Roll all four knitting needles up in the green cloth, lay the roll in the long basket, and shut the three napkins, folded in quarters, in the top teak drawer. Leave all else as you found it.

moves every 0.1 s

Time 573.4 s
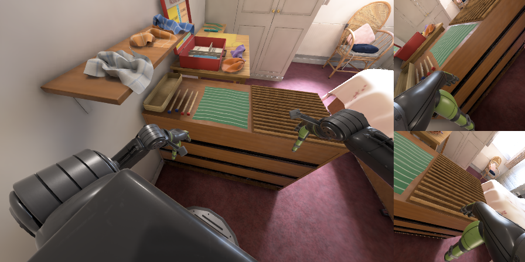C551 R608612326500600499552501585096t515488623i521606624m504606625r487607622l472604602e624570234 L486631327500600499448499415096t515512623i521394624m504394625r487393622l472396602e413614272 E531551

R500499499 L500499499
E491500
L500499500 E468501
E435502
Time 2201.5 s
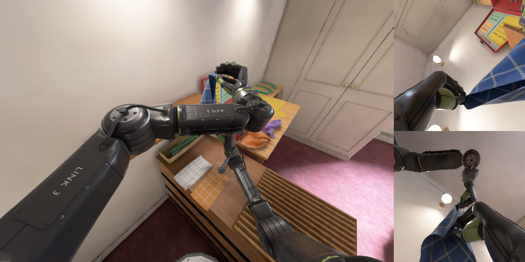C540 R518587366432456559533410472000t516540624i521554625m504552626r488547621l473550609e559627275 L518540371426483565433513427000t515456624i523448626m504451626r487453622l473451609e464546305 E495540

Rt501515494i500491497m500496498
Rt502522490i499487495m500494497
Rt502522490m501494497l500499500
hold
hold
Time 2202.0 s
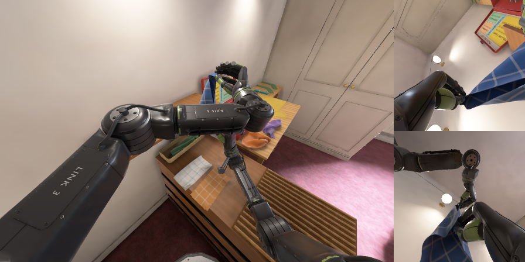C540 R518587366432456559533410472000t516543624i521553626m504551625r488547621l473549609e559627275 L518540371426483565433513427000t515456624i523448626m504451626r487453622l473451609e464546305 E495540

hold
hold
R501499500499499498500 L496500496501502496500
R503499502498499496500t502520491 L494502494501505492500
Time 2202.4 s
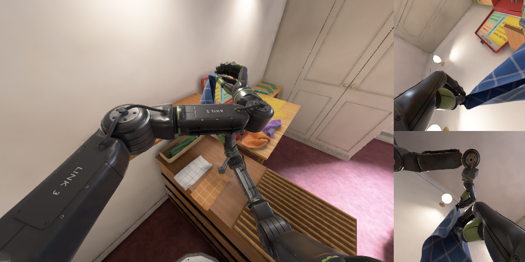C540 R518587366432457559533410472000t516544624i521553626m505551625r488547621l473549609e560627275 L518540371426483565433514427000t515456624i523448626m504451626r487453622l473451609e463547305 E495540

R504499503497499495500 L491503493500508490500
R505499504496500495500 L490503491500509489500
R506499504495500494500 L489504491500510488500
R507499504495499493500 L489505491501510487500
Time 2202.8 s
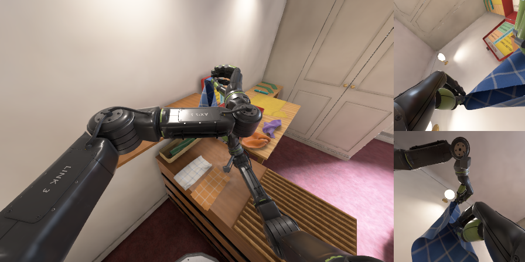C540 R520588368428467561525406478000t516544624i521553626m505551625r488547621l473549609e565626275 L514543368434496575427527437000t515456624i523448626m504451626r487453622l473451609e453550307 E495540

R507500504495499493500 L489505490501510486500
R507499505495499493500t502519492 L489506490500510485500
R507499505494499493500 L488506490500509485500
R506498505494498493500 L488506490501508485500
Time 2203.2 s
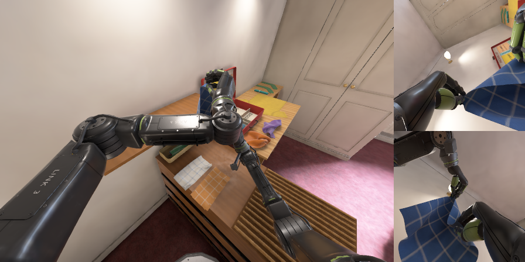C540 R524588371424479562516402486000t516544624i521554626m505551625r488547621l473549609e573624275 L510546365446509584426543449000t515456624i523448626m504451626r487453622l473451609e442556308 E495540

R505498504494498493500 L489507490500506486500
R506498504494499492500 L491508491500504486500
R505498503494499492500 L492508492500503486500e490514498
R505497502494499493500 L492508492499502486500e492513498
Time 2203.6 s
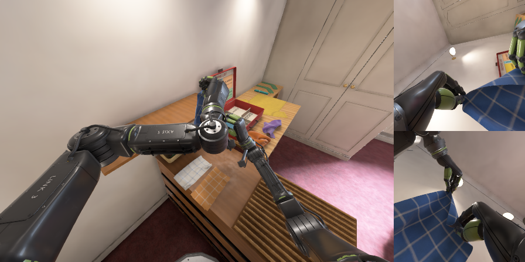C540 R526589373421494561505400496000t516544624i521554626m505551625r488547621l473549609e582621276 L507551362456519588433559454000t515456624i523448626m504451626r487453622l473451609e436563307 E495540

R504496502493498493500 L491509491498501485500e494513498
R504498503493498492500 L492510491497501485500e495518497
R505497503493498492500 L492510491497501485500e495517497
R504498502492498492500 L492511492496501484500
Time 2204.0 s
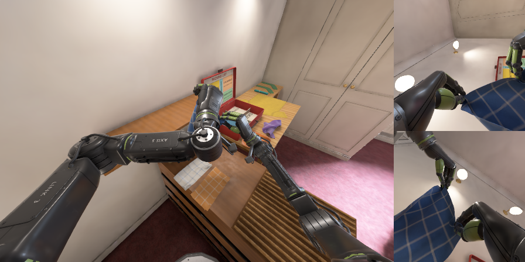C540 R529589375419509558493400506000t516544624i521554626m505551625r488547621l473549609e591616277 L504556358464532588447571453000t515456624i523448626m504451626r487453622l473451609e433570306 E495540

R503497502492498492500 L492512492496501484500
R504496502493498492500 L493511491496501485500
R503497502493498492500 L493512492496500485500
R503497502493498492500 L493512493496500486500
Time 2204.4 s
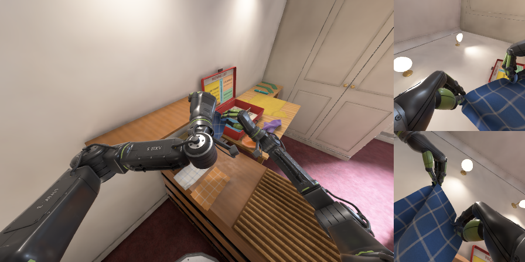C540 R530588376419525554482403517000t516544624i521554626m505551625r488547621l473549609e600607279 L502562355474545586464578448000t515456624i523447626m504451626r487453622l473451609e431578304 E495540

R502497502493498493500 L494512494496501487500
R501497501493499493500 L494513493496501488500
R501497501493500493500 L495513494496500489500
R501496501493500493500 L495513494495500490500e497512494
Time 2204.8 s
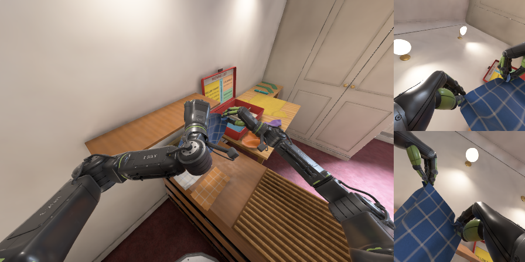C540 R531588377422539549471408527000t516544624i521554626m505551625r488547621l473549609e606598281 L500568353484554583479580444000t515456624i523447626m504451626r487453622l473451609e429585301 E495540

R500496501492500493500 L496514495495499490500e498511495
R500495500492500493500 L496515495495498490500
R500496500492500493500 L496515495495497490500
R501495501492500494500 L496514495495496490500
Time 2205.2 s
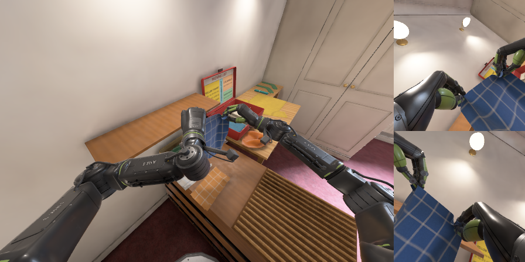C540 R532587378426552543462415538000t516544623i521554626m505551625r488547621l473549609e611588283 L499575351491562578492577437000t515455624i523447626m504451626r487453622l473451609e429591299 E495540

R500495500492500494500 L496515496495496491500
R500495500492500495500 L497515496495497492500
R500495500493500495500 L497513496496497493500
R500495500494501496500 L497511496496497494500
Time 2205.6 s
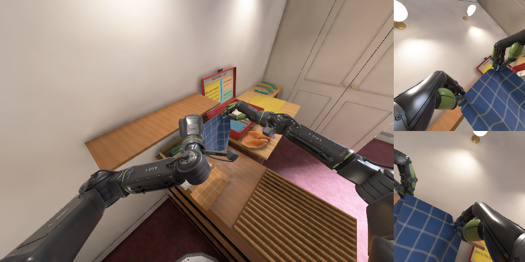C540 R532586378430562536456423547000t516544623i521554626m505551625r488547621l473549609e614578286 L498582349495568573505573432000t515455624i523447626m504451626r487453622l473451609e430597296 E495540

R500496500495501497500 L498509497496497495500
R499497500496500497500 L498506497497498496500
L498503498499499497500
hold
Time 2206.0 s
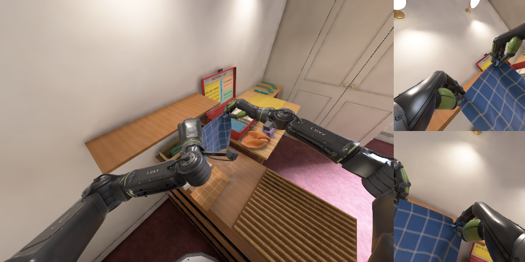C540 R532586379433567533454428551000t516545623i521554626m505551625r488547621l473549609e614573287 L498586349497572570512569429000t515455624i523447626m504451626r487453622l473451609e431600294 E495540

hold
hold
hold
hold
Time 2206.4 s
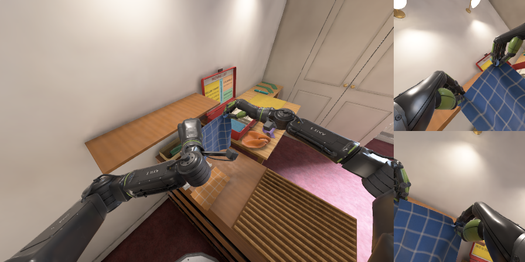C540 R533586379433567533453428551000t516545623i521554626m505551625r488547621l473549609e614573287 L498586349498572570512569429000t515455624i523447626m504451626r487453622l473451609e431600294 E495540

hold
hold
B496497501
B488491503
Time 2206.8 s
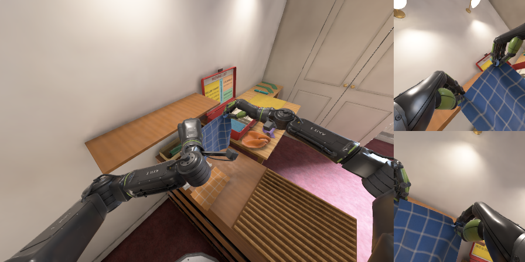C540 R532586379433567533453428551000t516545623i521554626m505551625r488547621l473549609e615573287 L498586349498572570512569429000t515455624i523447626m504451626r487453622l473451609e432600293 E495540

B479483506
B471477508
L504497495 B463471510
Le498497501 B457466512
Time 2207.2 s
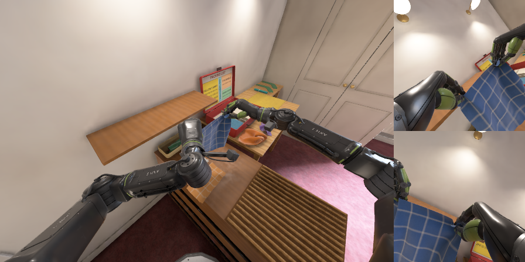C540 R536583373433567532453428551000t516545623i521554626m505551625r488547621l473549609e620570282 L502583343497572570513569429000t515455624i523447626m504451626r487453622l473451609e437598288 E495540

B453462514
B450460514
B448459514
B449460514
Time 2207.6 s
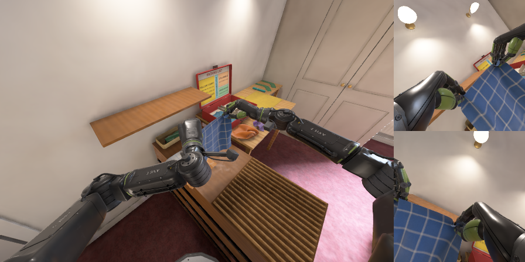C541 R535587374433567533454428552000t516545623i521554626m505551625r488547621l473549609e616573281 L500586344498572570511569429000t515455624i523447626m504451626r487453622l473451609e433600290 E495540

B452461514
B455464513
B460468511
B466473510
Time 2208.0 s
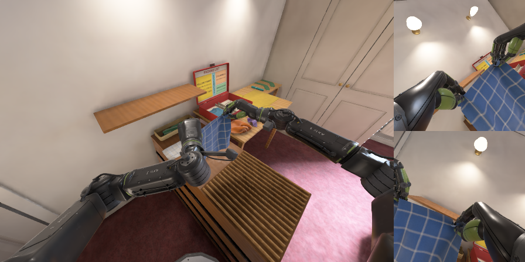C540 R533584378433566533453428551000t516545623i521554626m505551625r488547621l473549609e614571288 L498584349497572570512570429000t515455624i523447626m504451626r487453622l473451609e431598294 E495540

B474480508
R498499500 B483487505
B492493502
hold
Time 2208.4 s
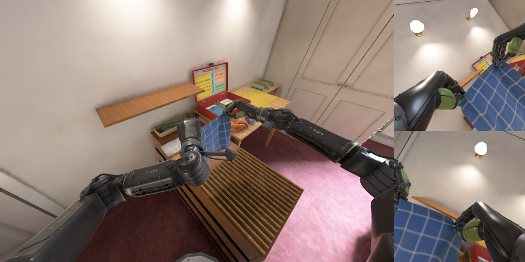C540 R531583378433566533454428551000t516545623i521554626m505551625r488547621l473549609e612570287 L496583348497571570512570429000t515455624i523447626m504451626r487453622l473451609e429596294 E495540

hold
hold
hold
hold
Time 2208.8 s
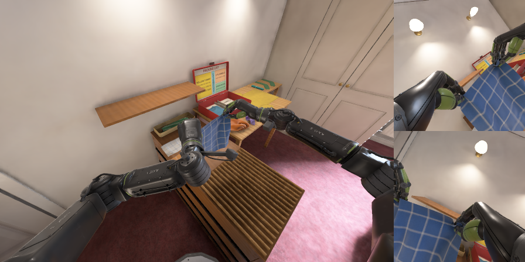C540 R534585377433567532453428551000t516545623i521554626m505551625r488547621l473549609e616572285 L499585347497572570512569429000t515455624i523447626m504451626r487453622l473451609e433598292 E495540

hold
hold
hold
hold
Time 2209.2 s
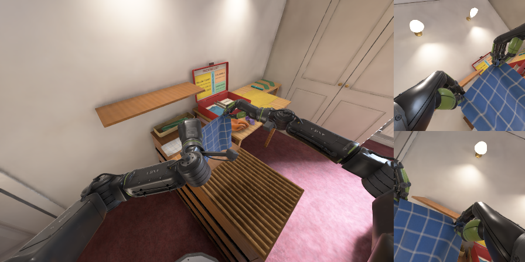C540 R534585377433567533453428551000t516545623i521554626m505551625r488547621l473549609e616572286 L499585347497572570512570429000t515455624i523447626m504451626r487453622l473451609e432598293 E495540

hold
hold
R500502498e499504501 L500502498e501503500
R499508498e499510501 L499508498e501509500
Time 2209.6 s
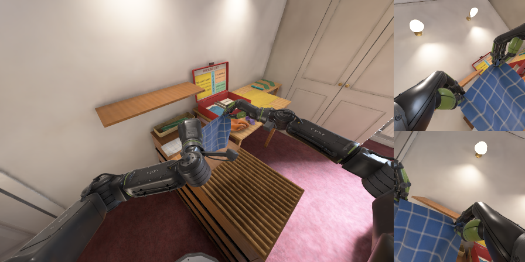C540 R534585377433567533453428551000t516545623i521554626m505551625r488547621l473549609e616572286 L499585347497572570512569429000t515455624i523447626m504451626r487453622l473451609e433599293 E495540

R499515499e499517501 L499515499e500516500
R499521499e499522501 L499521499e500521499
R499524499e498524501 L499525499e499523498
R499521499e499522501 L499522499e499521499
